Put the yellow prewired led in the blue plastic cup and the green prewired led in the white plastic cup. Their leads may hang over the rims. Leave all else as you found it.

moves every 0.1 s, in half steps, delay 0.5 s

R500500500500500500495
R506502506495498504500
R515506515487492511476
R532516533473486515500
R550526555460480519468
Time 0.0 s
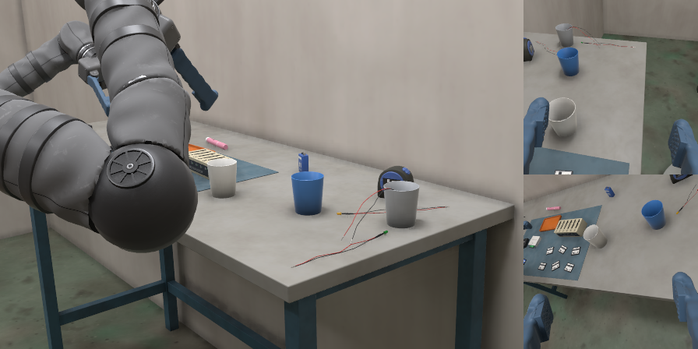C516 R463535519518562577579537452124e467545404 L432558617564546438426515435124e320566632

R569540574448480508500
R583554586442482489460
R592568587443484466468
R600578584446482450475
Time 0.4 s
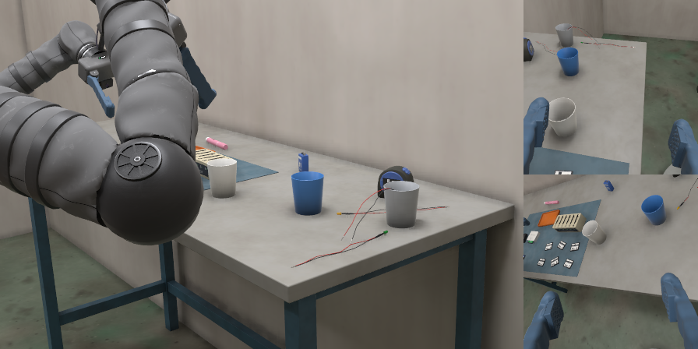C516 R465537522511568573579538452100e471543409 L432558617564546438426515435124e321566632

R605586578451474439500
R608588573459462434500
R610590565467450436500e497494576
R610590561471440441500e497514555
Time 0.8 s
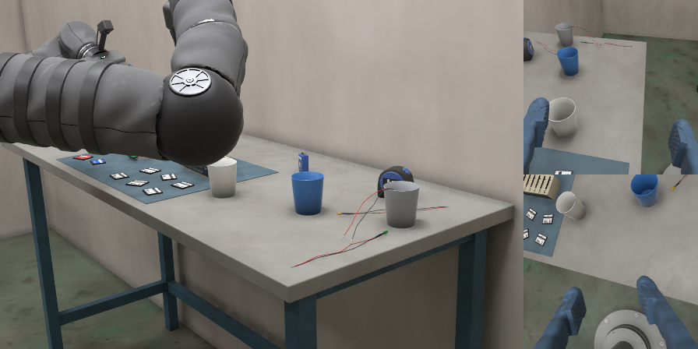C516 R479546536506588547586519453039e480527432 L432558617563547438426515435124e321566632

R611592559476434448500e498518538
R612590557479428454500
R610588553482426463500
R604586552483428468500
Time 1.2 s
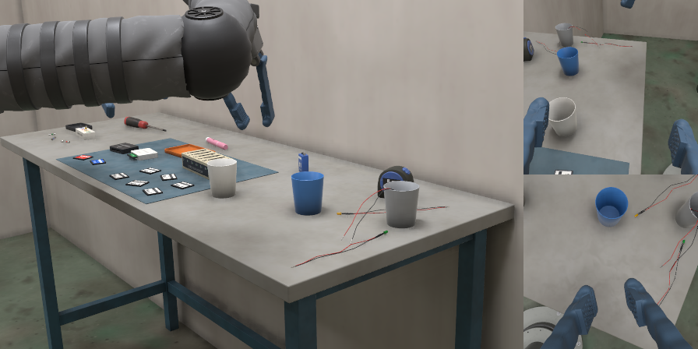C516 R498562550532591525593475473030e481517451 L432558617563547438426515435124e321566632

R590576545484440475500
R573562538487452482500
R553544529491464488500
R534532521494476494500
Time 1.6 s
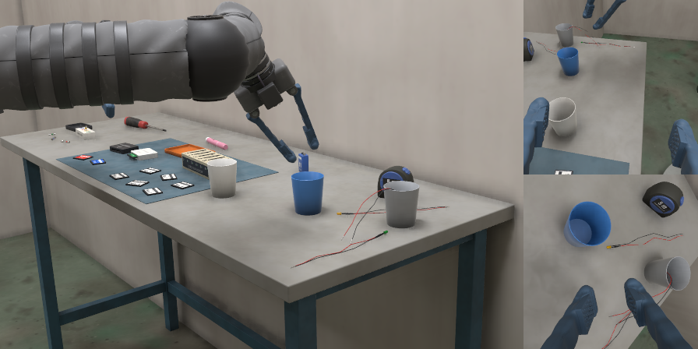C516 R519578560545584529584448518030e480522458 L432558617564546438426515435124e320566632

R518520512497486496500
hold
hold
hold
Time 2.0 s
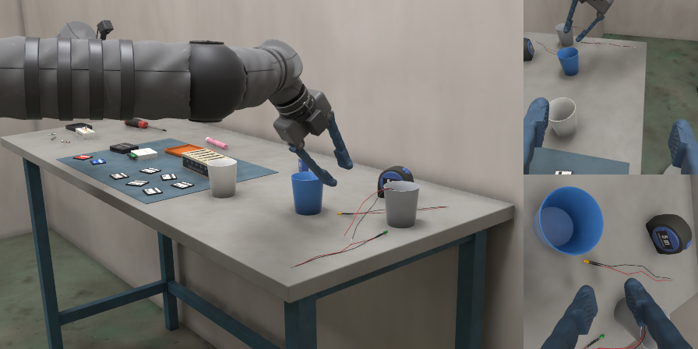C516 R533590567545582535566443548030e478528465 L432558617564546438426515435124e320566632

R506510506500500500494
R514520512500500500481
R524534522
R530544528500500500470
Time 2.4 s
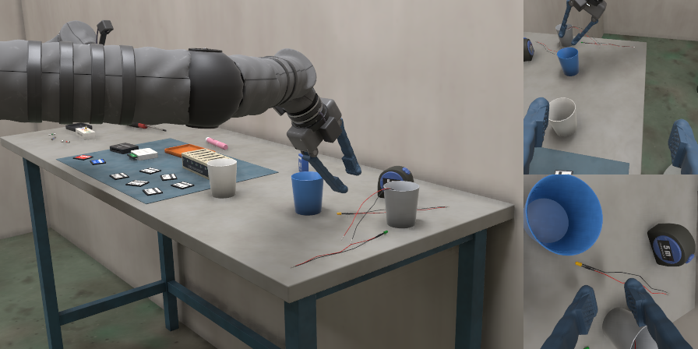C516 R536592569544582537562443553030e478530467 L432558617564546438426515435124e321566632

R534548530
R533548527
R522544519
R511538508
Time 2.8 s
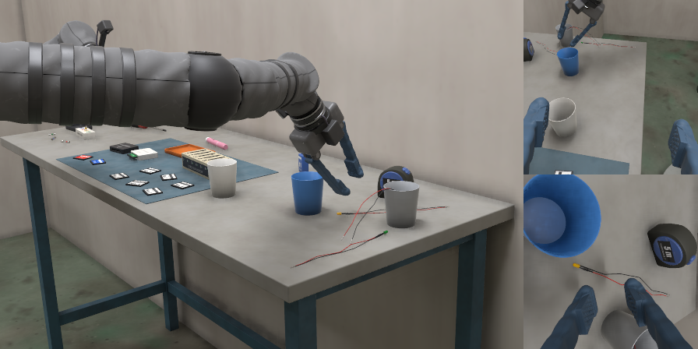C516 R538595571544582537562443553017e477532470 L432558617564546438426515435124e320566632

R505528503
R504520502
R500516500
R500514500
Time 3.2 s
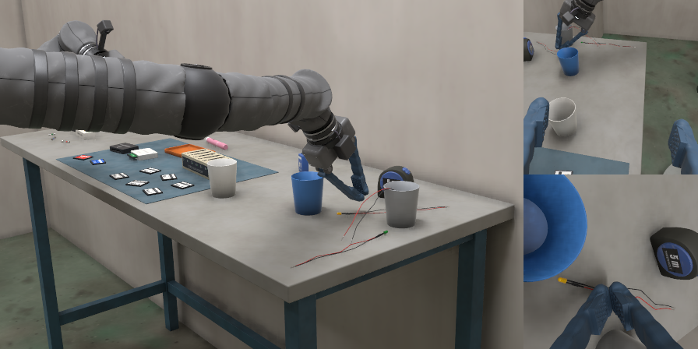C516 R543604576543582537563443553000e472537481 L432558617564546438426515435124e320566632

R500508500
hold
hold
R500502500
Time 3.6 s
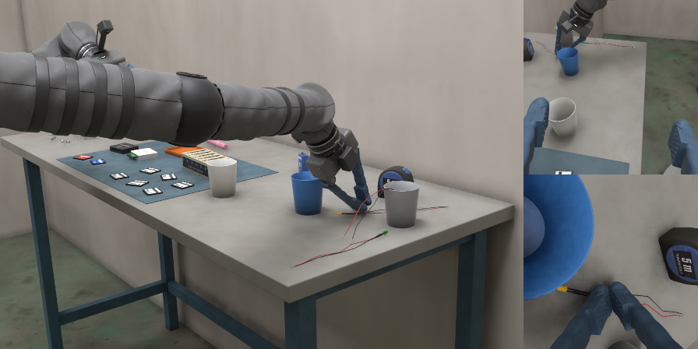C516 R544608576544582537562443553000e470540483 L432558617564546438426515435124e320566632

hold
hold
hold
hold
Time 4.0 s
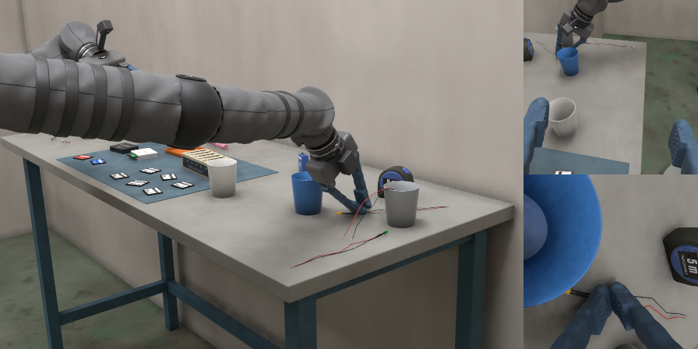C516 R544609576544582537562443553000e470540483 L432558617564546438426515435124e320566632

R496502495
R490502490
R484502484
R479504480
R471504470
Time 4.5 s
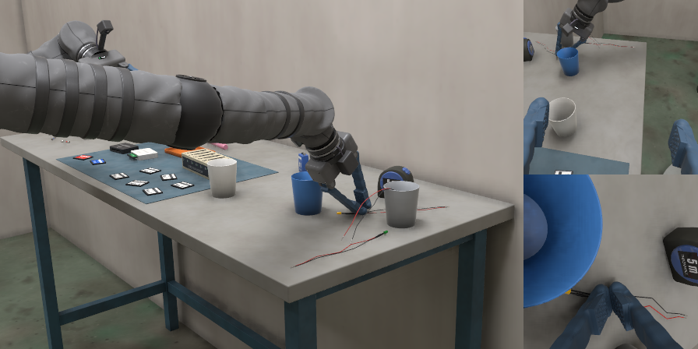C516 R544609576544582537562443553000e470540483 L432558617564546438426515435124e320566632

R462502461
R457502454
R453504453
R453504453
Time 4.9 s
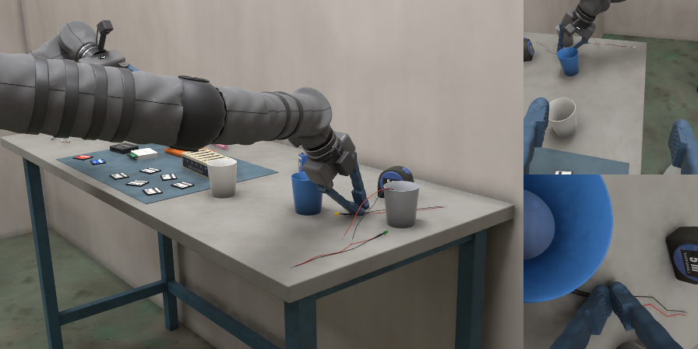C516 R542609574544582537562442553000e472540478 L432558617564546438426515435124e320566632

R454504454
R458504456
R461504463
R469504469
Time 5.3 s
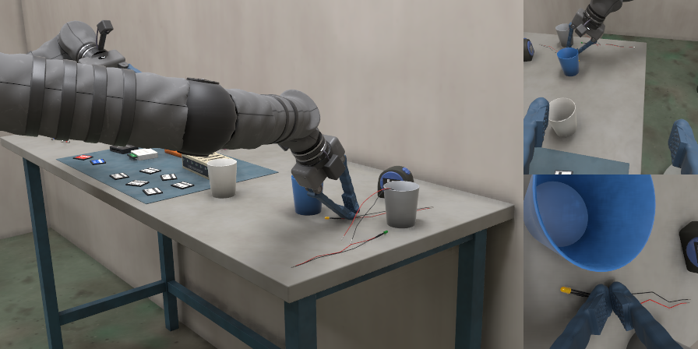C516 R535609567544582537562442553000e477539465 L432558617564546438426515435124e320566632

R476500478
R485484485
R493466492501502503500
R497456494504512505500
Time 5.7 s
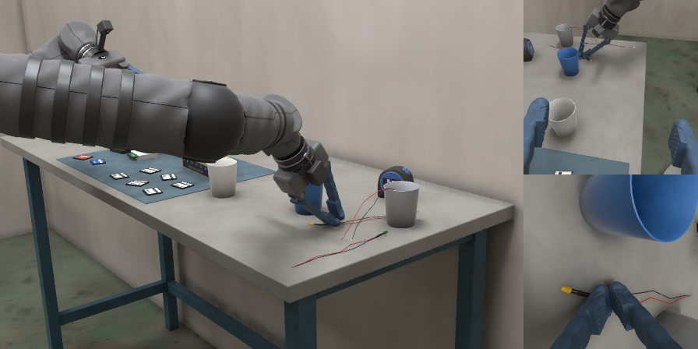C516 R527609560544581537562442553000e479538455 L432558617564546438426515435124e320566632

R497460494509524512510
R493470492516544520508
R491474491524560527510
R491480488528572529500e497518501
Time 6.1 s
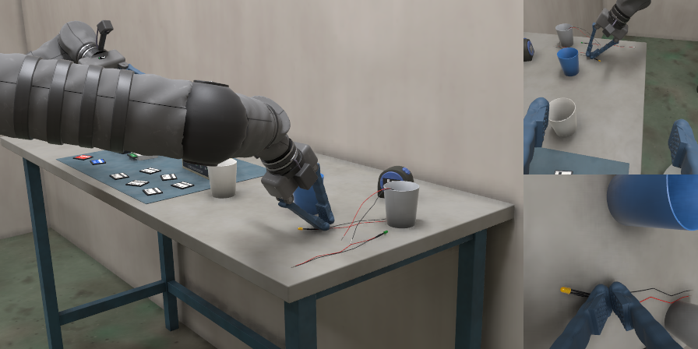C516 R523608556544582537562442553000e479537451 L432558617564546438426515435124e320566632

R489480487529574530504
R489482487528576532500
R489480487528574532512e501494503
R489482487528576532500e502490501
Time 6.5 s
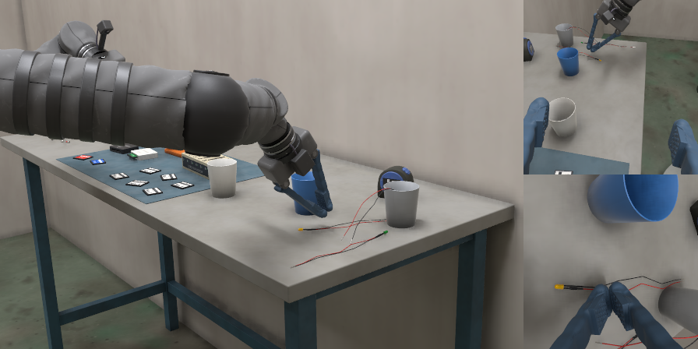C516 R522601554544583535576445536004e480535450 L432558617564546438426515435124e320566632

R487480486528576532504e503488499
R487480486528576532500e501498498
R489480487528574532504e500498496
R489480487528574532500e499502493
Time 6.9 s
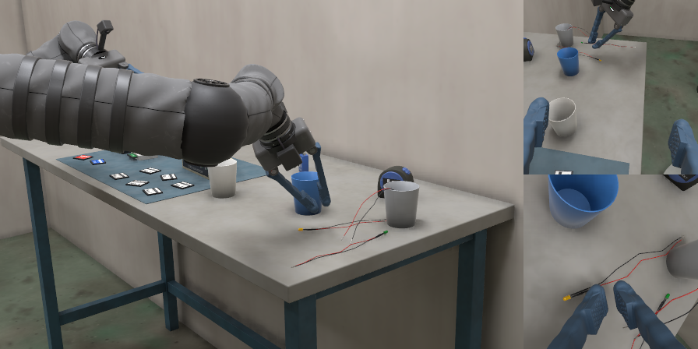C516 R520597552542585530591460487018e479538450 L432558617564546438426515435124e320566632

R487482486528574532503e500500491
R489482487528570529500e500502491
R490484490524562527500
R492488493519548520500
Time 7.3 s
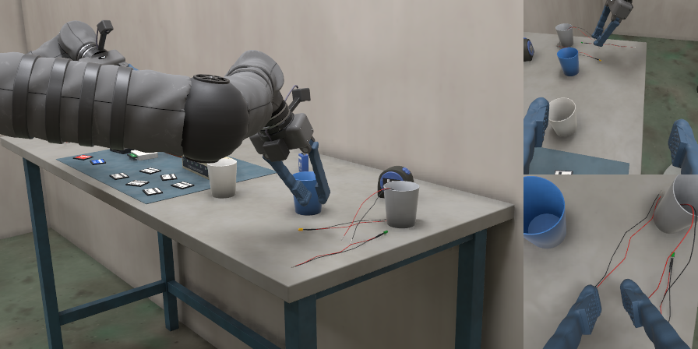C516 R518594550539588527578484440025e479536450 L432558617564546438426515435124e320566632

R494492494513534514500
R497496496505518507500
hold
hold
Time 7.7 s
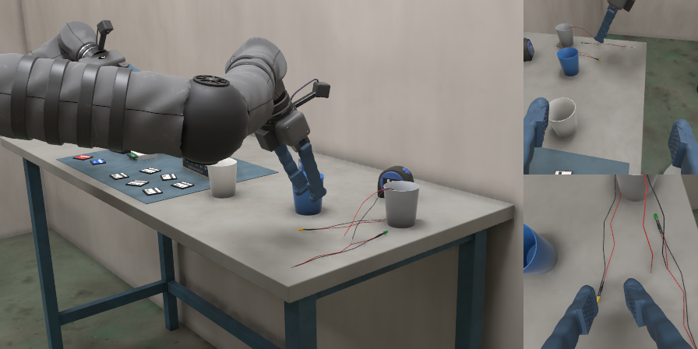C516 R516590547533591526544510411029e479537448 L432558617564546438426515435124e320566632

R499500502500500500500
hold
hold
R499512506493502508488
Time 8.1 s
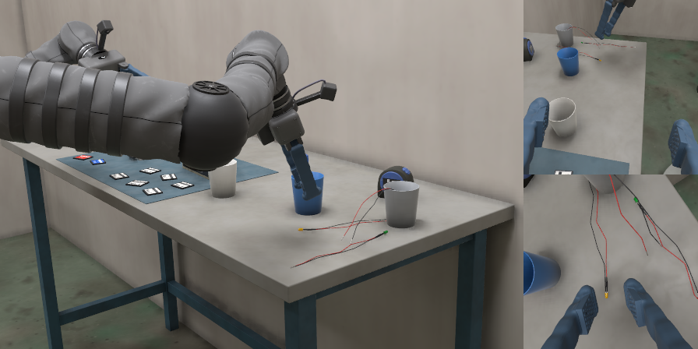C516 R515589546531591527525519405029e479538447 L432558617564546438426515435124e320566632

R495524513487504516500
R493538521480504523500
R492544523476506530500
R491550525473508533500
R489550524474508531494
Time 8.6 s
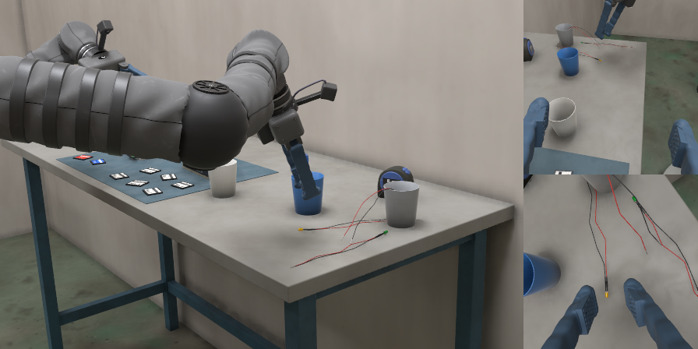C516 R515589546530592525524519405029e479538448 L432558617564546438426515435124e321566632

R488548521479506525500
R492546514486504517500
R498544508492502510500
R499540502
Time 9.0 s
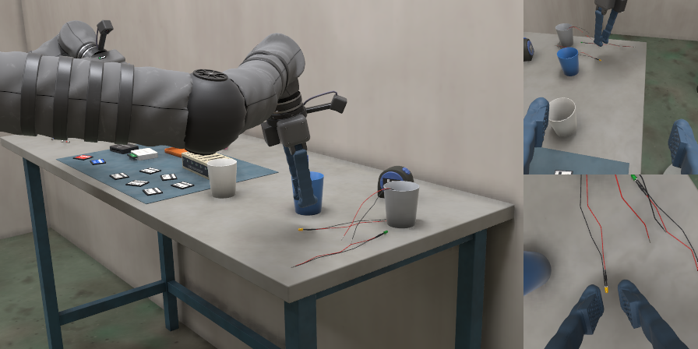C516 R514597551513598511518509402017e478535464 L432558617564546438426515435124e321566632

R500530500
R500522500
R502516501
R500514500
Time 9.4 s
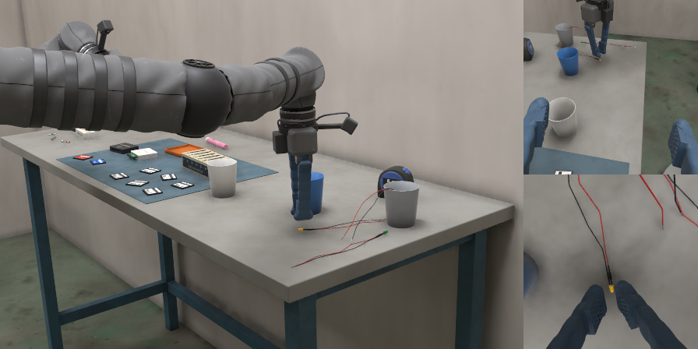C516 R512606554500600500514500401011e473535480 L432558617564546438426515435124e321566632

hold
hold
R500510500
R500512500500500500494
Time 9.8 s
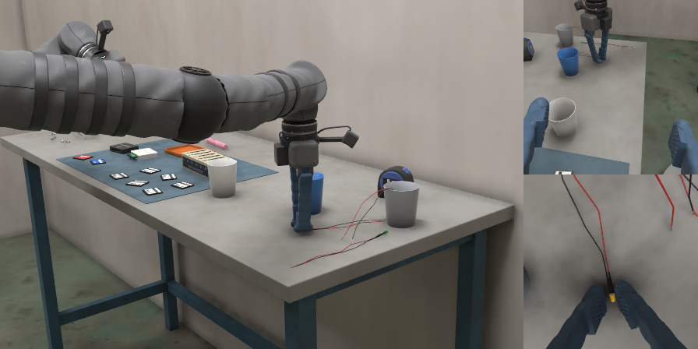C516 R512610554500600500514500401011e472538481 L432558617564546438426515435124e320566632

R500512500500500500494
R500512500500500500494
hold
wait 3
R499510497
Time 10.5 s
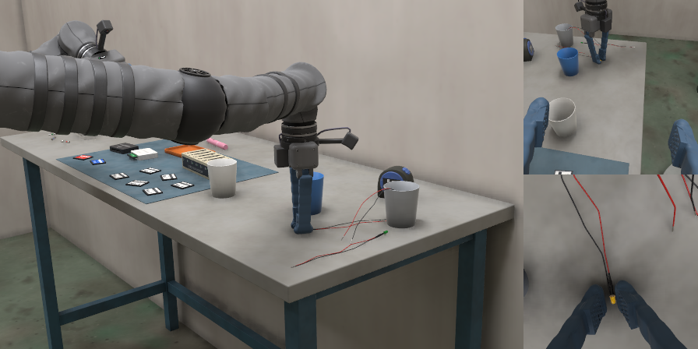C516 R512611554500600500514500401003e472538481 L432558617564546438426515435124e320566632

hold
R500510496
hold
R500508496
R500506496
R500504496
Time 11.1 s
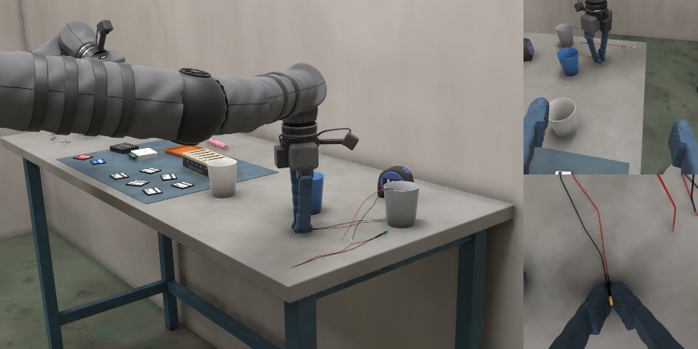C516 R512611554500600500514500401002e472538481 L432558617564546438426515435124e320566632

R500502496
hold
R499500497
R499498497
R501494498
R500484500
R500478500
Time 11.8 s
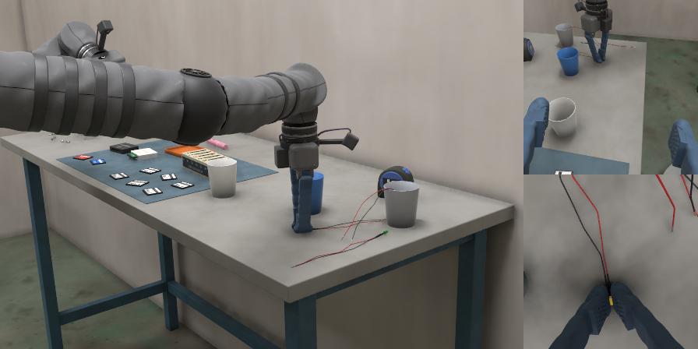C516 R512611553500600500514500401002e472538480 L432558617564546438426515435124e321566632

R500482500
hold
hold
hold
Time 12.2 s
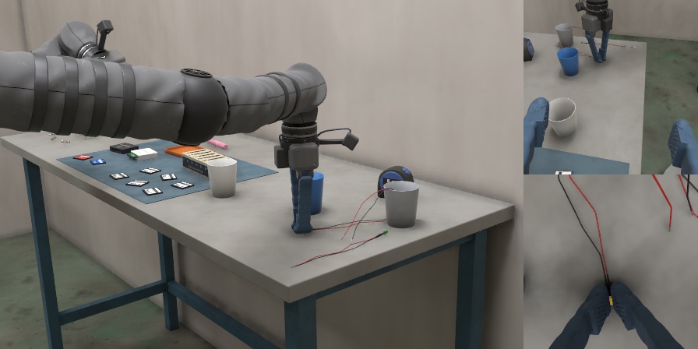C516 R512610553500600500514500401002e472537480 L432558617564546438426515435124e320566632

hold
hold
R500486500
R502468501500498500500
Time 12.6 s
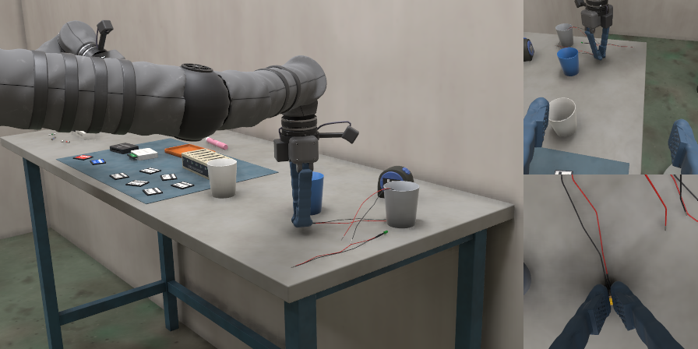C516 R512607553500600500514500401002e473536479 L432558617564546438426515435124e320566632

R510440503505486498500
R516420504512472500500
R525398505517460498500
R527390505520454497500
R522402510521450495500
R518424512522448494500e511480467
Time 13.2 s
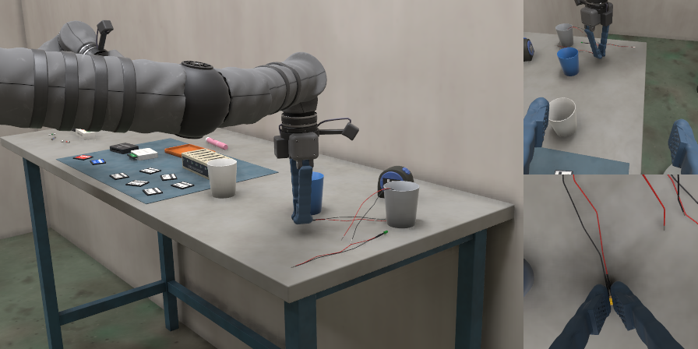C516 R513604553500600500515500401002e473533479 L432558617564546438426515435124e320566632

R511456513524446490500
R508480514526444487500
R503496515527444485500
R502500517525444484500
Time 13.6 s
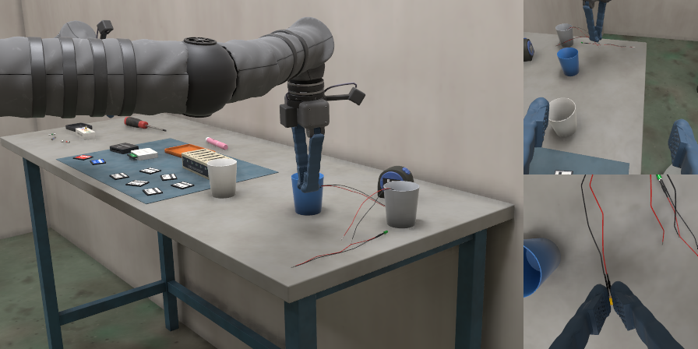C516 R517586554501599511539510409002e477524473 L432558617564546438426515435124e320566632

R502502517526444482500
R501504519527444480500
R502510517526446478500
R501514519526448473500
